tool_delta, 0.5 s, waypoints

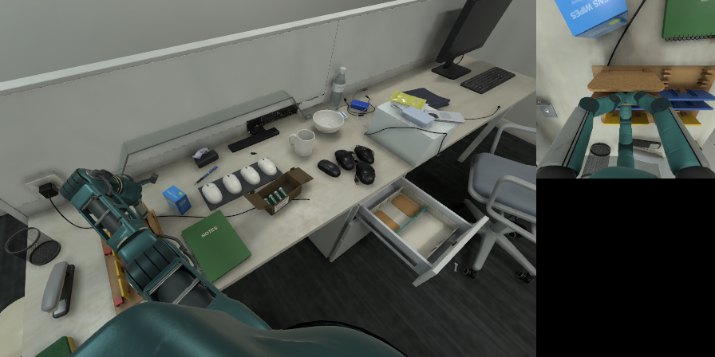R -406 621 385, -1 100 1, 6 1 -100, 2, tips 0 -8 152, 7 4 152, -11 6 153. Base. Head 41 49. Camera 1471, 0 76 65, 100 0 0

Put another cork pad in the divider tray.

R500500474500500500498t500510495i487492491m516491491
